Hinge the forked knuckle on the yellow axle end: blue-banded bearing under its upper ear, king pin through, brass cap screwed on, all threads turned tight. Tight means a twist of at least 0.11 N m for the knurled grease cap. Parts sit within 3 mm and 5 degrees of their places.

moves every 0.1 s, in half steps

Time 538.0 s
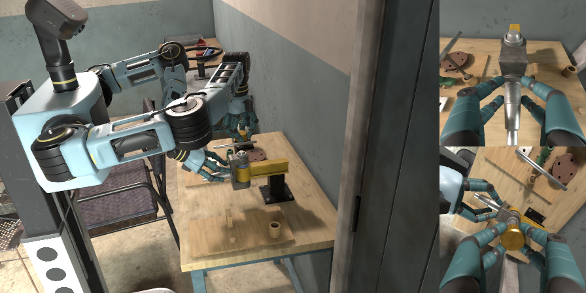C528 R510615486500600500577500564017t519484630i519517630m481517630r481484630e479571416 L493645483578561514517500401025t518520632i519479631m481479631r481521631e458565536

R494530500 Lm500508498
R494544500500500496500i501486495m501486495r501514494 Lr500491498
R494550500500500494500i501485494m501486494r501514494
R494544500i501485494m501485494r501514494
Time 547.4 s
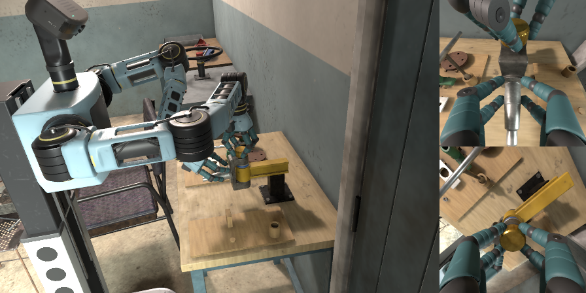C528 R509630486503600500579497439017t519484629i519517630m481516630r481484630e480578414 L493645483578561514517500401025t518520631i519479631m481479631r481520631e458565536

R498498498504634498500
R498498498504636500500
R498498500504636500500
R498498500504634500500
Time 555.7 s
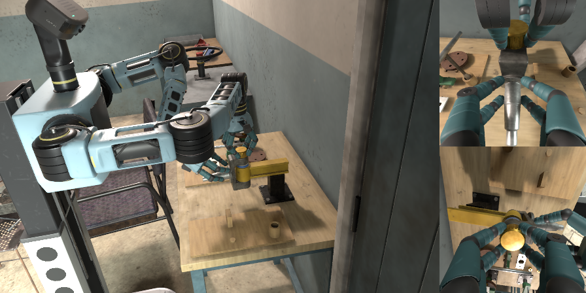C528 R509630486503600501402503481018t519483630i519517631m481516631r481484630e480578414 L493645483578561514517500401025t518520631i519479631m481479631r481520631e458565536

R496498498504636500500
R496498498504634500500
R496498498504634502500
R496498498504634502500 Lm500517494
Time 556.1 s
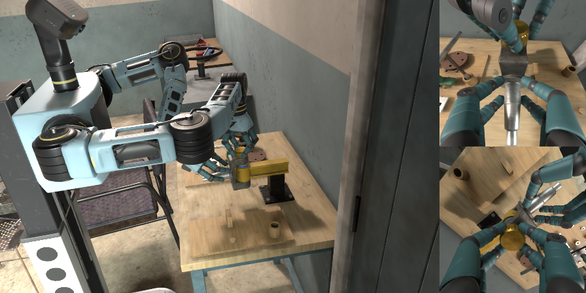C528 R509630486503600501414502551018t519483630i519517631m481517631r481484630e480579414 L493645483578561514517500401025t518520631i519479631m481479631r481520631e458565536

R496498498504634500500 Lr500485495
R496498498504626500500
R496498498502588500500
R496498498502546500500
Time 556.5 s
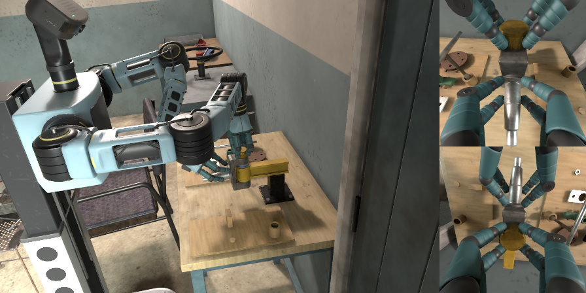C528 R509630486503600500481500598018t519483630i519517631m481517631r481484630e480579414 L493645483578561514517500401025t518520631i519479631m481479631r481520631e458565536

hold
hold
hold
R496498500500492500500t499507497i501488496m501488496r501511496
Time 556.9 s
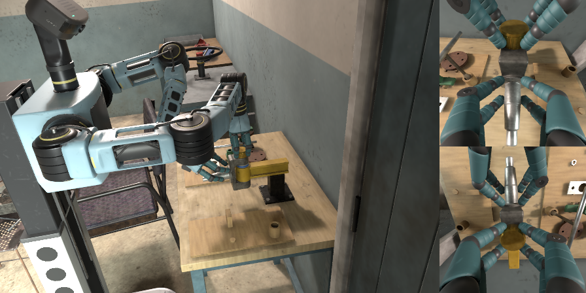C528 R509630486504600501489500599018t519483630i519517631m481517631r481484630e480579414 L493645483578561514517500401025t518520631i519479631m481479631r481520631e458565536

R496498500500480500500t500502499i500496499m500496499r500504499
R496498500498440500500t500499500i500501500m500501500r500499500
R496498498496398500500t500497500i500503500m500503500r500497500
R496498500494370500500t500495500i500504500m500505500r500495500
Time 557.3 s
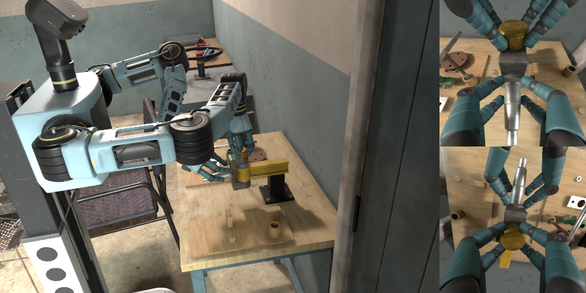C528 R509630486503600501459501591022t519481630i519519631m481519631r481481631e480579414 L493645483578561514517500401025t518520631i519479631m481479631r481520631e458565536

R496498500494360500500t500493501i500506500m500507500r500493500 Lm500518494
R498498500494360500500m500507500
R498500500494360500500m500504500
R498500500494360498500m500501500
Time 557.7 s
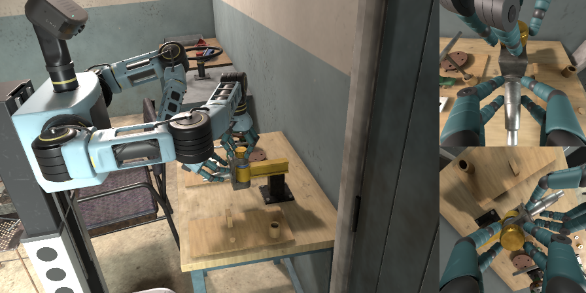C528 R509630486503600500404503528034t519475631i519525631m481526631r481475631e480578414 L493645483578561514517500401025t518520631i519479631m481480631r481520631e458565536

R498500500496358498500t499500500
R498498498496358500500
R498498498496358500500
R496498498494358498500
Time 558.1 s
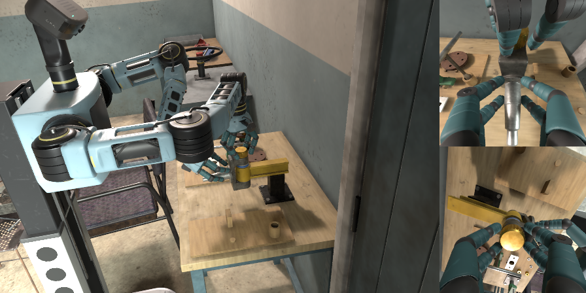C528 R509630486503600500412503453034t518475631i519525631m481526631r481474631e480578414 L493645483578561514517500401025t518520631i519479631m481480631r481520631e458565536

R496500500496358498500
R498500500494360498500
R498498500494360500500
R498498500494360500500
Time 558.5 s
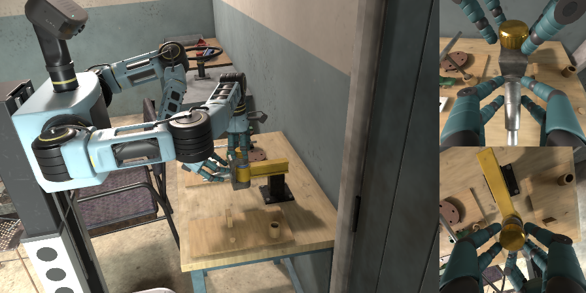C528 R509630486504600500490501401034t518475631i519525631m481526631r481474631e480578414 L493645483578561514517500401025t518520631i519479631m481480631r481520631e458565536

R498498500496358500500
R498498500496358500500 Lr500484494
R498498498496366500500
R498500498496408500500 Lm500517493
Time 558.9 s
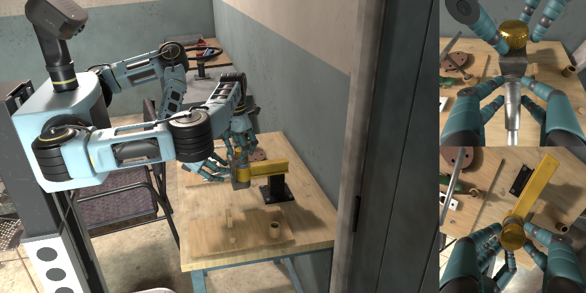C528 R509630486504600501569498428034t518475631i519525631m481526631r481474631e480578413 L493645483578561514517500401025t518520631i519479631m481480631r481520631e458565536

R498500500498454500500
hold
hold
Lm500517494
Rt500506500i500494500m500494500r500505501
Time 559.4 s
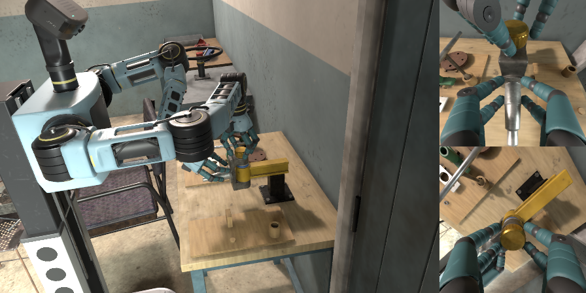C528 R509630486504600501582497443034t518475631i519525631m481526631r481474631e480578414 L493645483578561514517500401025t518520631i519479631m481480631r481521631e458565536

Rt500511500i500488500m500488500r500511501
R496498498500506500500t500506500i500494500m500494500r500506500
R496498498502516500500t500504498i500493498m500493498r500506498
R496498500502530500500t500507497i500488496m500489496r500510496
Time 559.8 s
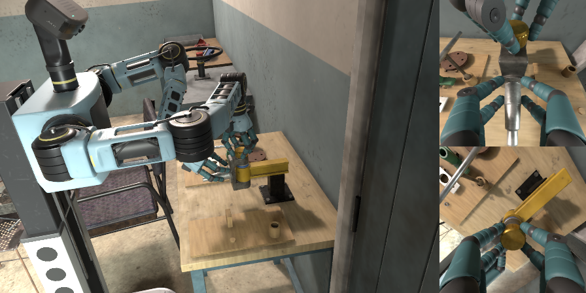C528 R509630486504600501580498440022t518481631i519519631m481518631r481482631e480578413 L493645483578561513517500401025t518520631i519479631m481480631r481521631e458565536

R498498500502560500500t500508497i500487495m500489496r500510496
R496498500502590500500r500508497
R496498500504610500500t500508497m500490496r500509497
R496498500504618500500t500509497i500487495m500488495r500510496 Lm500516494
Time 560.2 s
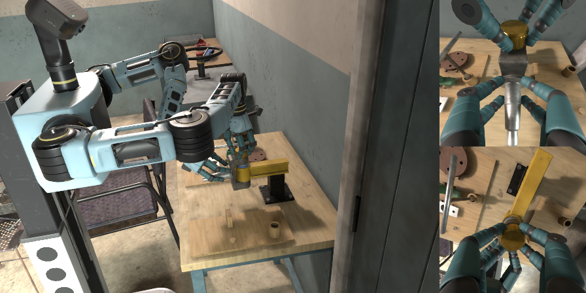C528 R509630486504600501544499410019t518482630i519518631m481517631r481484630e480578414 L493645483578561514517500401025t518520631i519479631m481480631r481521631e458565536

R496498500504620500500t500510496i500485494m500487494r500512495
R496498500504620500500i500484493m500486494r500513495
R498498498504618500500t500510496
R498496498504618500500m500487495
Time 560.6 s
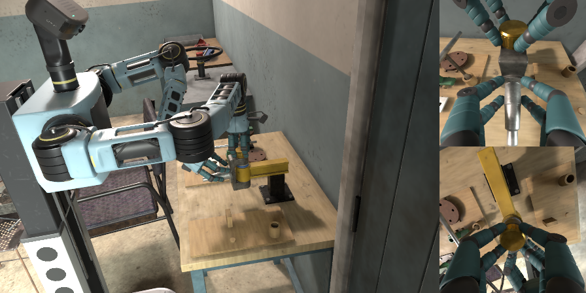C528 R509630486504600500472502404018t519483630i519517630m481516630r481484630e480578414 L493645483578561514517500401025t518520631i519479631m481480631r481520631e458565536

R498496498504620500500
R496496500504620500500 Lr500483494
R496498498504620500500
R496498498504620500500
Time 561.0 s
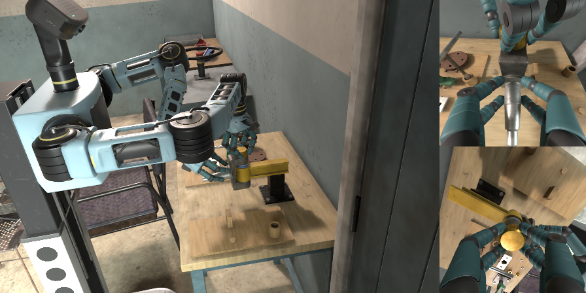C528 R509630486504600500415503448018t519483630i519517630m481516630r481484630e480578414 L493645483578561513517500401025t518520631i519479631m481480631r481520631e458565536

R498496498504620500500
R496496498504616500500
R496496498502602500500
R496496498502586502500
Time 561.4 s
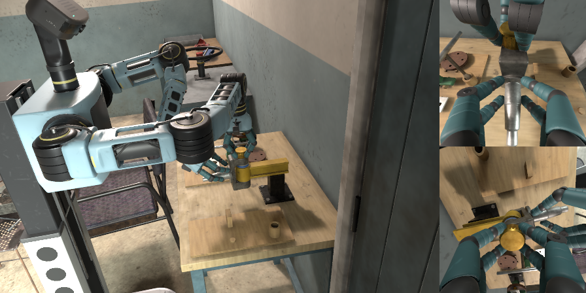C528 R509630486504600500401504516018t519483630i519517630m481516630r481484630e480579414 L493645483578561513517500401025t518520631i519479631m481480631r481520631e458565536

R496496498502568502500
R496496498502556500500 Lm500516495
R496496498502542500500
R496498498502534500500
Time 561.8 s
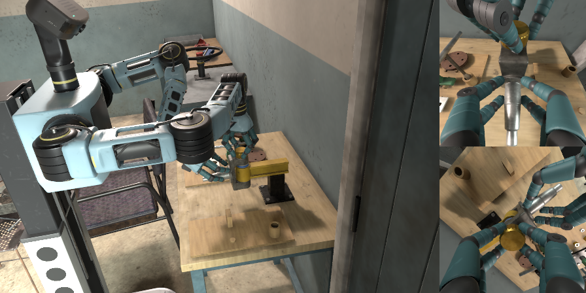C528 R509630486503600500414503551018t519483630i519517630m481516630r481484630e480579414 L493645483578561513517500401025t518520631i519479631m481480631r481520631e458565536

R496498498500530500500
R496496498500528500500
R496496498500528500500 Lm500517494
R496496498502526500500
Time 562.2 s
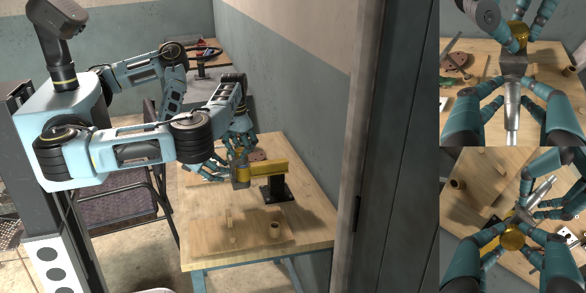C528 R509630486503600500425503566018t519483630i519517630m481516630r481484630e480579414 L493645483578561514517500401025t518520631i519479631m481479631r481520631e458565536

R496496498502522500500
R496496498500516500500
R496496498500512500500
R496496498500510500500
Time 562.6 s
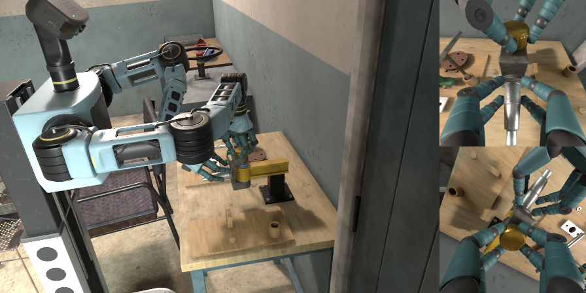C528 R509630486503600500432502573018t519483630i519517630m481516630r481484630e480579414 L493645483578561514517500401025t518520631i519479631m481479631r481520631e458565536

R496496498500510500500 Lr500484494
R496496498500510500500
R496496498500510500500
R496496498502510500500
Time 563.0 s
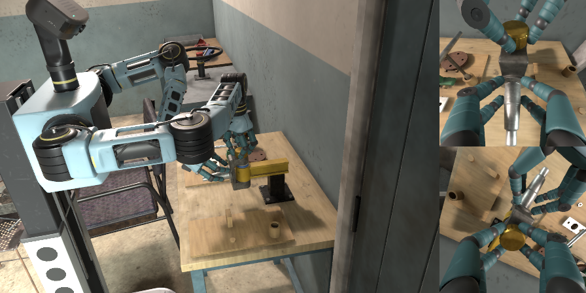C528 R509630486503600500437502577018t519483630i519517630m481516630r481484630e480579414 L493645483578561514517500401025t518520631i519479631m481479631r481520631e458565536

R496496498502508500500
R496496498500508500500 Lm500518494
R496496498500510500500
R496498498500500500500
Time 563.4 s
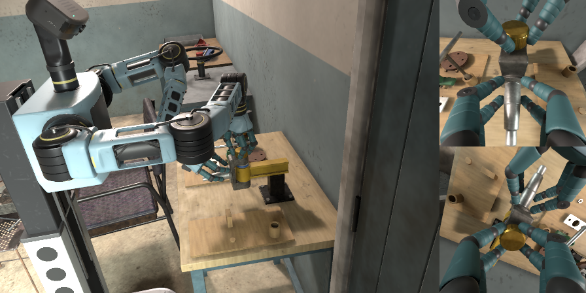C528 R509630486503600500441502581018t519483630i519517630m481516630r481484630e480579414 L493645483578561514517500401025t518520631i519479631m481479631r481520631e458565536

Lr500485495
Lm500518493
Ri501485494m501486494r501512495
hold
Rt499508498i501489496m501489496r501509497 Lt500507501i500494500m500512495r500492497
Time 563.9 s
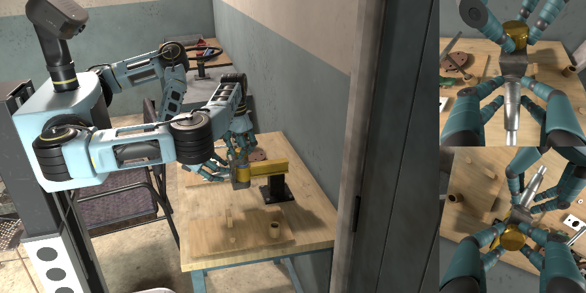C528 R509630486503600500440502580018t519483630i519516630m481516630r481484630e480579414 L493645483578561514517500401025t518520631i519479631m481479631r481520631e458565536

R496498498500502500500t500503499i500496499m500496499r500503499 L498498498502502500500t500511501i500489500m500506496r500498498
R496498498500504500500t500499500i500501500m500501500r500499500 L498498498504502500500m500504496r500500498
Rt500497500i500503500m500503500r500497500 L496498498504502500500t500505500m500502497r500501498
R496496498500504500500t500495500i500505500m500505500r500495500 L496496498504502500500m500501498r500503499
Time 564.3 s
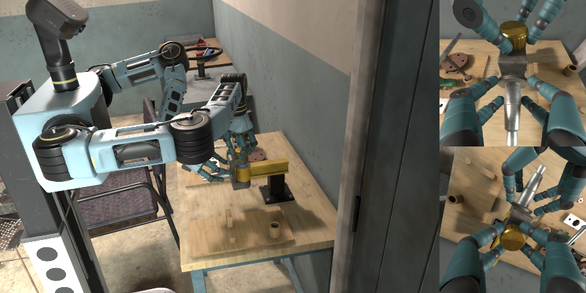C528 R509630486503600500442502581023t519480630i519519630m481519631r481482630e480579414 L493645483578561514516502401046t518531632i519469631m481479629r481522629e458565535

R496486498t500487500i500513500m500513500r500486500 L492484497m500499500r500504500
R498474498t500490500i500515500m500514500r500484500 L488468499m500497501r500506501
R498456498i500509500m500509500r500489500 L482448501500500502500m500493502r500507502
R500442494i500503500m500503500r500496500 L479434506498500506500m500492502
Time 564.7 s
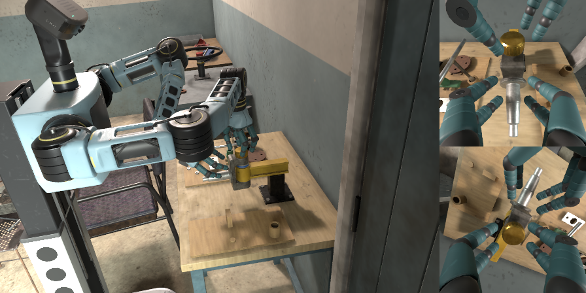C528 R509626485503600500442502582046t519469630i519531631m481531631r481468630e480577414 L491640483578562514515503401046t518531631i519469631m481476629r481527630e457562537

R504436480t500499501r500500501 L482420525496500520500m500493502r500504501
R507436462r500501501 L484412543493498534500
R513434441 L489406559490498545500
R516434425500500500500 L491408563490498549500
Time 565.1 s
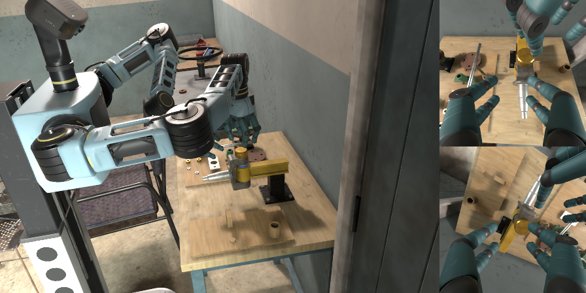C528 R511613478504600501442502582047t519468631i519531631m481531631r481468631e480572409 L488624491563577511515502401046t518531631i519469631m481469631r481531631e449552552

R519436419 L492424553490500543500
R516444423 L493444536491500531500
R513456439 L496468520495500518500
R508470456e494482473
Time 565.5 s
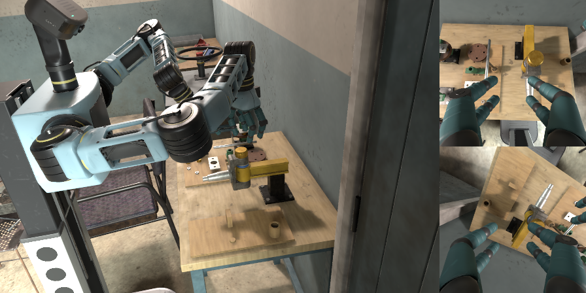C528 R514604466504600501442501582047t519468631i519531631m481531631r481468631e479569399 L487615497548587507515500401046t518531631i519469631m481469631r481531631e439550564

R504484476e495486486
hold
hold
hold
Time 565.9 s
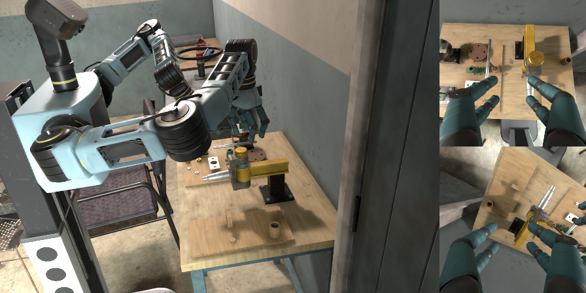C528 R515603464504600501442502582047t519468631i519531631m481531631r481468631e479567397 L487615498548588507515500401046t518531631i519469631m481469631r481531631e438550565

R496498500
hold
L498500498
hold
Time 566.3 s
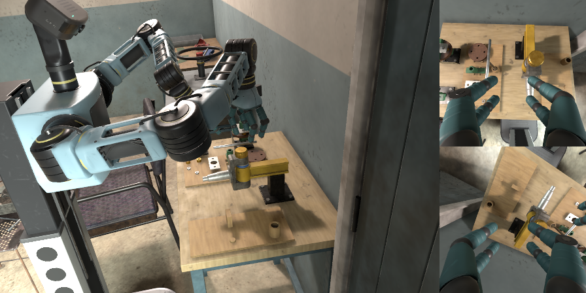C528 R514603464504600500442502582047t519468631i519531631m481531631r481468631e479567397 L487615497548588508515500401046t518531631i519469631m481469631r481531631e438550564

L498500498
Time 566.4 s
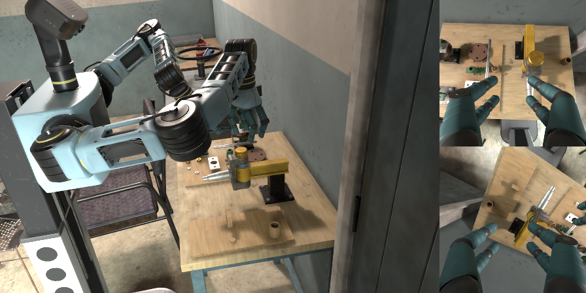C528 R514603464504600500442502582047t519468631i519531631m481531631r481468631e479567397 L487615497548588508515500401046t518531631i519469631m481469631r481531631e439550564

hold
hold
hold
hold
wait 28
done
